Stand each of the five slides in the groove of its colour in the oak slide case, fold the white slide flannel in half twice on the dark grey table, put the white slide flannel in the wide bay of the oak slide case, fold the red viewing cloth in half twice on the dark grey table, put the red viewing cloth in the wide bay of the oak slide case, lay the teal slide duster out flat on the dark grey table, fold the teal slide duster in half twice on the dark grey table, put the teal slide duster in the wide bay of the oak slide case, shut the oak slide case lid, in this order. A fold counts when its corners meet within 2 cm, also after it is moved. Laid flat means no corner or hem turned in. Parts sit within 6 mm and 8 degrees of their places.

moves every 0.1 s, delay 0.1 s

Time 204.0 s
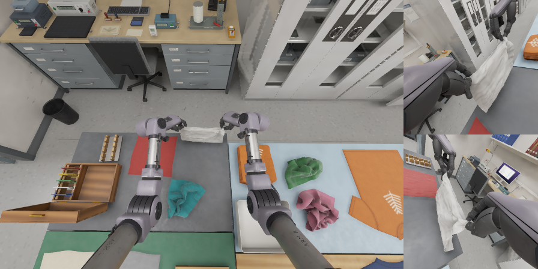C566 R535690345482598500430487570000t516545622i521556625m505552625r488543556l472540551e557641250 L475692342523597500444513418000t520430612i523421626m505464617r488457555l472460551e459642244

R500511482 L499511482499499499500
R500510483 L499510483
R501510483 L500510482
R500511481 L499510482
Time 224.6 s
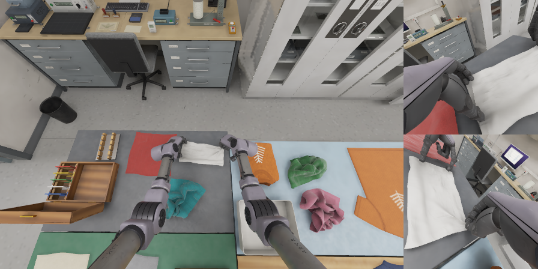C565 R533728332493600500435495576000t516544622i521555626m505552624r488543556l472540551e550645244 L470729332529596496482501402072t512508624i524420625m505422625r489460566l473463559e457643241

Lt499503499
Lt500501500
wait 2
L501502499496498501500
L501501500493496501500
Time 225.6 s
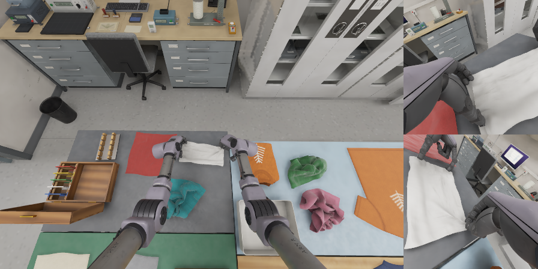C565 R533728332493600500435495576000t516544622i521555626m505552624r488543556l472540551e550645244 L471729332528596491486495401077t511513622i524420625m505422625r489460566l473463559e458642243

Lt502486502
Lt502484502
Lt502484501
Lt502485500
hold
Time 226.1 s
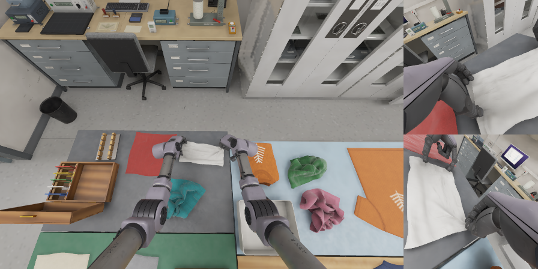C565 R533728332493600500435495576000t516544622i521555626m505552624r488543556l472540551e550645244 L471729332528596491486495401061t513497624i524420625m505422625r489460566l473463559e458642243

hold
hold
hold
hold
L500504497501498500500
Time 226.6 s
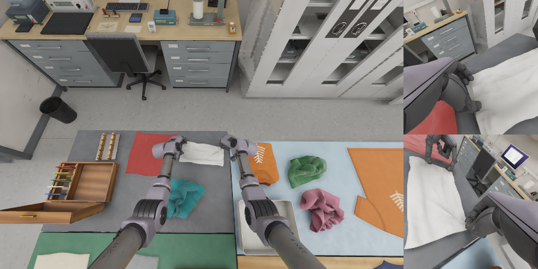C565 R533728332493600500435495576000t516544622i521555626m505552624r488543556l472540551e550645244 L471729332528596491486495401051t515487624i524420625m505422625r489460566l473463559e458642243

L501504496504497499500
L501505496505498499500
L500505497504499499500
hold
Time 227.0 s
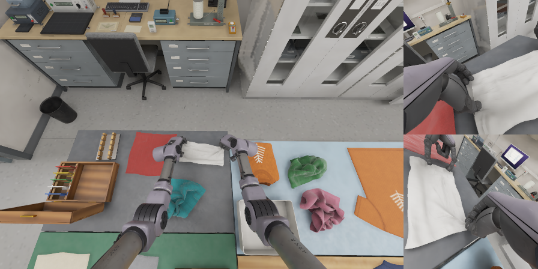C565 R533728332493600500435495576000t516544622i521555626m505552624r488543556l472540551e550645244 L471729332529596498489502401051t515487624i524420625m505421625r489460566l473463559e459644240

hold
hold
Lt498512500
hold
hold
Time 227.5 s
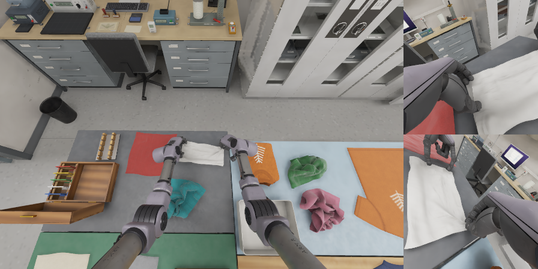C565 R533728332493600500435495576000t516544622i521555626m505552624r488543556l472540551e550645244 L471729332529596500489503401053t515488624i524420625m505421625r489460566l473463559e458644239

hold
hold
hold
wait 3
L500501498496503501500
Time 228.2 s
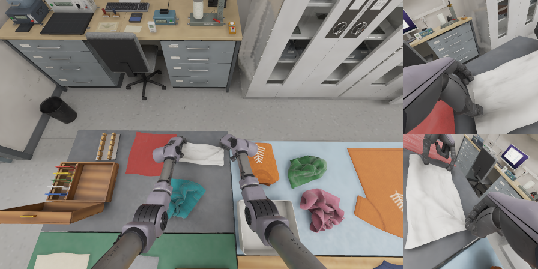C565 R533728332493600500435495576000t516544622i521555626m505552624r488543556l472540551e550645244 L471729332529596499489503401061t514497625i524420625m505422625r489460566l473463559e458644239

L501498498493506501500
L501496500492507501500
L501495501492507501500
hold
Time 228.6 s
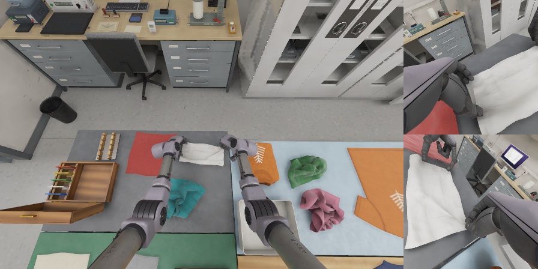C565 R533728332493600500435495576000t516544622i521555626m505552624r488543556l472540551e550645244 L471728332527596489481494402065t513499624i524420625m505418626r489460566l473463559e458642242

hold
hold
hold
R500501500 L506498501t502498500i500502500m500503499
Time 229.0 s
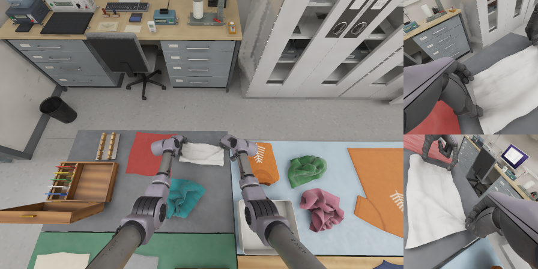C565 R533728332493600500435495576000t516544622i521555626m505552624r488543556l472540551e550645244 L471727332527595485479491403065t513499624i524419625m505418626r489460566l473463559e457641245

R500502500 L512498500t502494500i500505500m500506499
L516498499t501491500m500506499
R500502500 L514498500t500490500i500504500m500505500
L513498500t500489500
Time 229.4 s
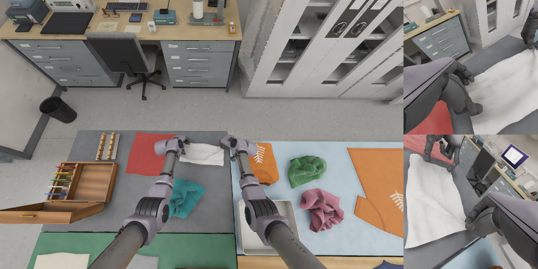C565 R533728332493600500435495576000t516544622i521555626m505552624r488543556l472540551e550644244 L476727332527595485479491403053t515492624i523424625m505424625r489460566l473463559e460641244

R500502500 L512499500t500499500i500500501m500501500
L508500500t501493500i500505500m500505499r500500499l500499499
R500502499 L505500500t500499500i500501500m500501500r500501500l500499500
R500502500 L502502500t500495500
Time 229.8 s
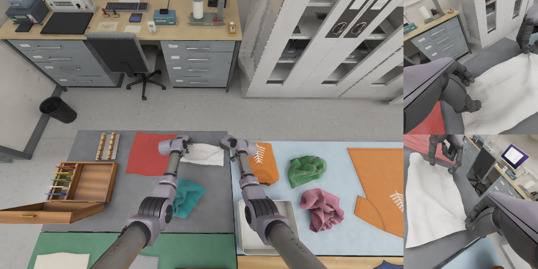C565 R533729332493600500435495576000t516544622i521555626m505552624r488543556l472540551e550644244 L480726332527595486479491403041t515484624i523427626m505428625r489460566l473462559e463640245

R500502500 L501505499r500500501
R500501500 L500504500m500499500
L500503500
L500503500
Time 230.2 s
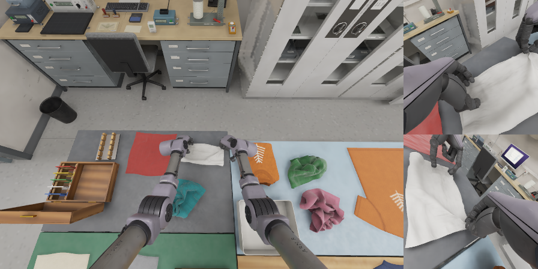C565 R533729332493600500435495576000t516544622i521555626m505552624r488543556l472540551e550644245 L481727332527595486479491403040t515481624i523426625m505426625r489460567l473462559e463640245

hold
hold
L500501500
Lm500499500
hold
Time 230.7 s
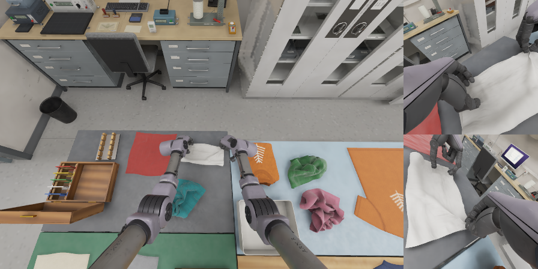C565 R533729332493600500435495576000t516544622i521555626m505552624r488543556l472540551e550644245 L481728332527595486479491403039t515481624i523426625m505427625r489460567l473462559e463639246

hold
R500502500
L500501500
R500502499 Lm500498501
R500502499 L499501499
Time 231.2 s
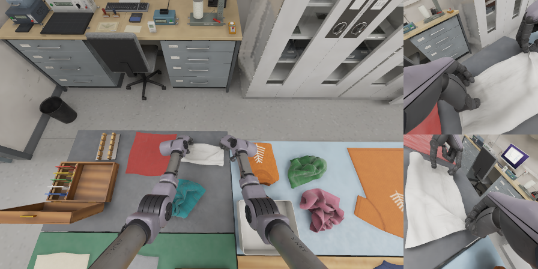C565 R533730332493600500435495576000t516544622i521555626m505552624r488543556l472540551e550644245 L481728332527595486479491403039t515481624i523426625m505427625r489460567l473462559e463639246

hold
hold
L498502499m500498501
L497502500
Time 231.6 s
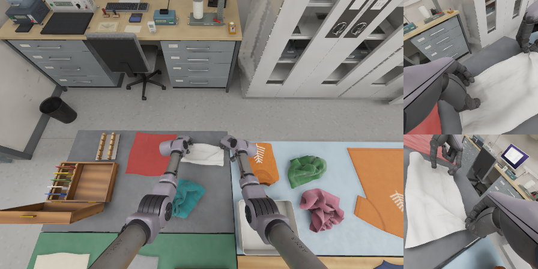C565 R533730332492600500435495576000t516544622i521555626m505552624r488543556l472540551e550644245 L480728332527595486479491403039t515481624i523426625m505426625r489460567l473462559e463639246

L496501500
L495501499
L494502499m500497501
L494502499
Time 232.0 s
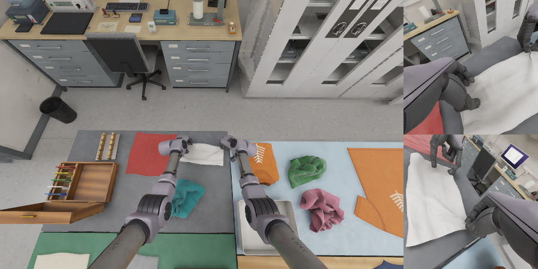C565 R533730332492600500435495576000t516544622i521555626m505552624r488543556l472540551e550644245 L479728332527595486479491403040t515481624i523426625m505426625r489460567l473462559e462639246

L494502499m500498501
L494502499
L494502499
L493502499
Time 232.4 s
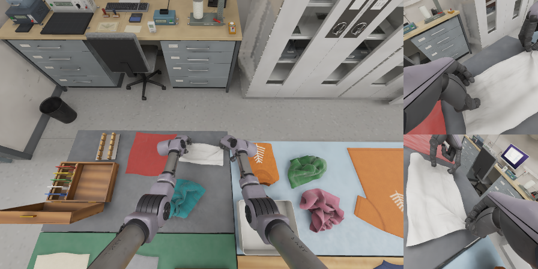C565 R533730332492600500435495576000t516544622i521555626m505552624r488543556l472540551e550644245 L478728332527595486479492403040t515481624i523426625m505425625r489460567l473462559e461639246

L493502499m500499501
L493502499
hold
hold
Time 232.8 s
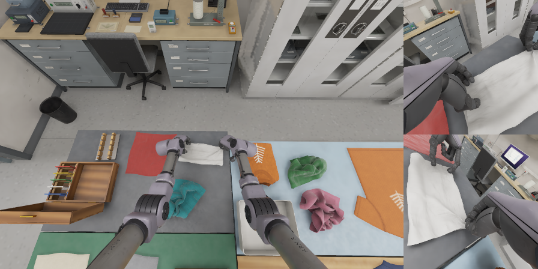C565 R532730332492600500435495576000t516545622i521556626m505552624r488543556l472540551e550644245 L476728332527595486479492403040t515481624i523426625m505425626r489460567l473462559e460640246

hold
R502501499t502521490m500488494 L498500499
R502499499t501511494i499492496m500496496r500499502l500499502 L499499499m500499500
R501498499t500491500i501507499m500511500r500498506l500499504 L501497499m500500499
R501497499t499477502i502516500m500520501r500498507l501497506 L502495499
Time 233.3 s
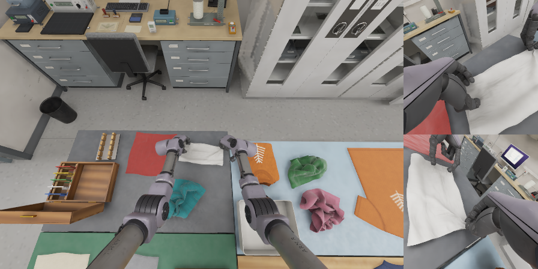C565 R532729332492600500435495576000t516544622i521556626m505552625r488542557l472540551e550644245 L476728332527595486479491403040t515481624i523426625m505425626r489460567l473462559e460640246

Rt499474503i502518500m500521501r500498507l501498506 L500493499m500501500
Rt499483502m500512501r500499504 L498492499m500501500
Ri500504500l500500502 L498491499
Rt500499500 L498490499
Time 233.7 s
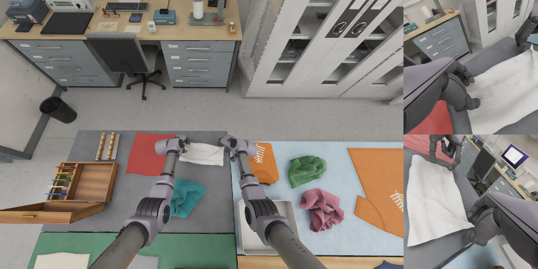C565 R533729332493600500435495576038t515520624i523574625m505574625r489540565l473537558e550644244 L476725332527595486479491403040t515481624i523426625m505425625r489460567l473462559e461641244

L498491499
R500499500 L498492498
R500496499500502500500 L498491499
R501492498499504501500 L498491499
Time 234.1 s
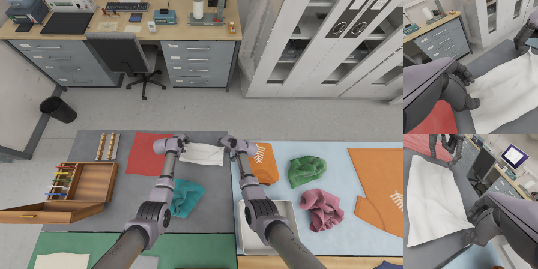C565 R533728332493600500435495576040t515519624i523574625m505574626r489540566l473537559e550644244 L475721331527595486479491403040t515481624i523426625m505426625r489460567l473462559e461643241

R502488496499506502500
R503486496500507503500
R502486496500507503500 L500500500
R502487496499506503500
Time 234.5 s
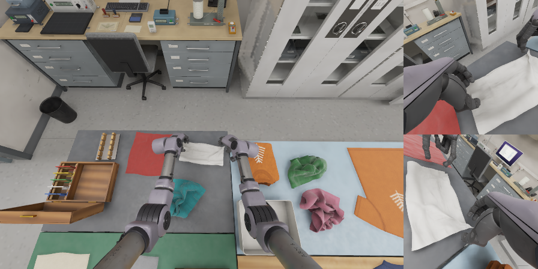C565 R533724331490599500442494581040t515519624i523574625m505574626r489540566l473537559e549647238 L474719331527595485479491403040t515481624i523426625m505426625r489460567l473462559e461643239

R502488496499506502500
R503490497499505502500
R501494498
L500500500
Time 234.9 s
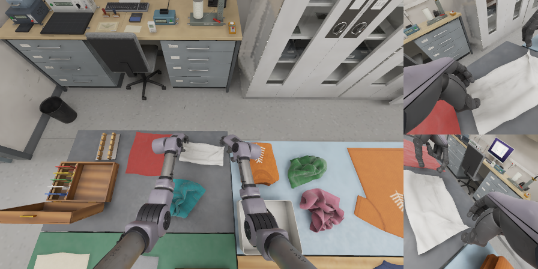C565 R534718329486599500450493586040t515519624i523574625m505574626r489540566l473537559e549649233 L474719331527595485479491403040t515481624i523426625m505426625r489460567l473462559e461643239

hold
hold
R497502504501502501500 L504502501
R494505507502504501500 L507504502
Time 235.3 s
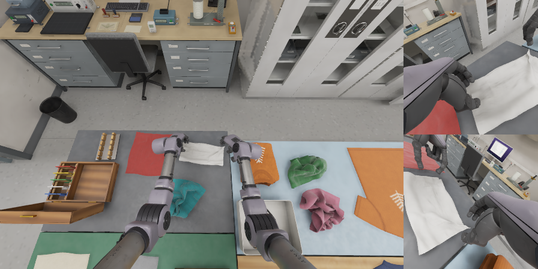C565 R534718329486599500450493586040t515519624i523574625m505574626r489540566l473537559e549649232 L474719331527595485479491403040t515481624i523426625m505426625r489460567l473462559e461643239

R492507509503505502500 L509506502
R491508509503505502500 L509508502
R493510508503506502500 L509509502
R495511506503506502500 L507509502
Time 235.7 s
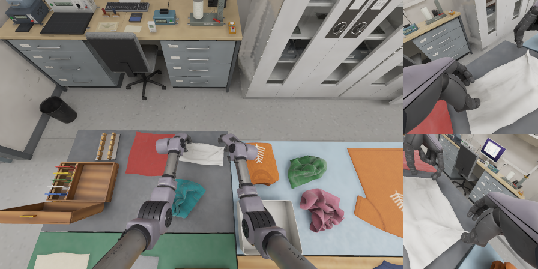C565 R531721333483598505457488589040t515519624i523574625m505574626r489540566l473537559e547648235 L478722332527595485479491403040t515481624i523426625m505426625r489460567l473462559e463642242

R497511503503504502500 L504510500
R498511501502503501500 L502510500
R500511501 L501509501
R500509501 L500507501
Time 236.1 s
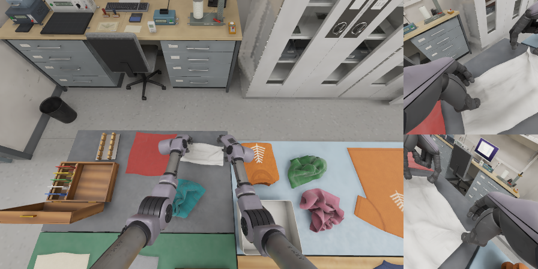C565 R529726334481598509463484591040t515519624i523574625m505574626r489540566l473537559e546647236 L480726332527595485479491403040t515481624i523426625m505426625r489460567l473462559e463640245

R501507500 L500505500
R500504500 L500503500
R499503500 L500503500
R500503500 L500502500
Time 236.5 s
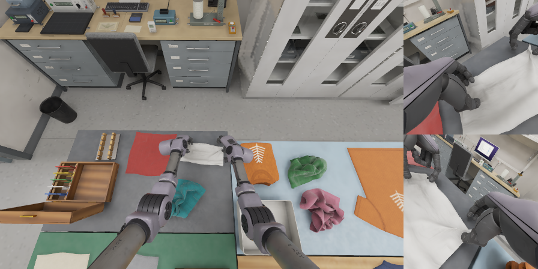C565 R529728335481598509463484591040t515519624i523574625m505574626r489540566l473537559e547647238 L480728332527595485479491403040t515481624i523426625m505426625r489460567l473462559e462639247

hold
hold
hold
L498501499
L497501499m500499501
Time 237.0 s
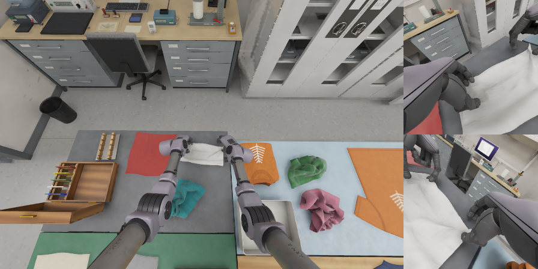C565 R529729335482598509463485592039t516520624i523574625m505574626r489540566l473537559e547646239 L480728333527595486479491403039t515481624i523426625m505426625r489460567l473462559e462639247

L496501499
L496501499
L495501499
L495501499m500498501
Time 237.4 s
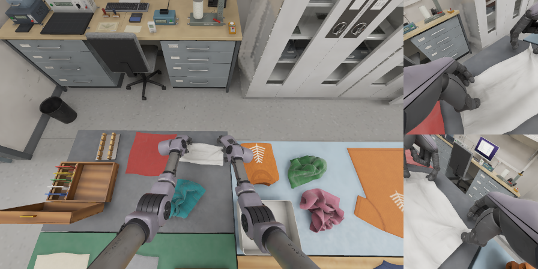C565 R529729335482598509463485592039t516520624i523574625m505574626r489540566l473537559e547646239 L479728333527595486479491403039t515481624i523426625m505427625r489460567l473462559e461639247

Rt499499500 L495501499
L495501500
Rt498499500 L495502500m500498500
L495502499
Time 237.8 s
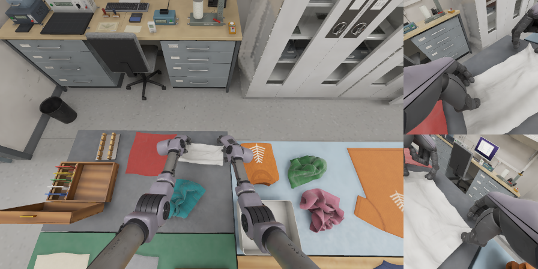C565 R529729335482598509463485592039t516520624i523574625m505574626r489540566l473537559e547646239 L477728333527595486479491403040t515481624i523426625m505426625r489460567l473462559e461639247

L495501499
L495501499
hold
Lm500499501
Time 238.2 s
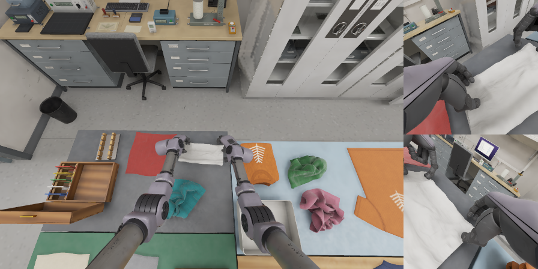C565 R529729335481598509463485592039t515520624i523574625m505574626r489540566l473537559e547646239 L475728333527595486479491403040t515481624i523426625m505425625r489460567l473462559e460640247

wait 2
Rt498498501 L498501498m500499501
L497501498
Rt498498500 L496502498
L496502499
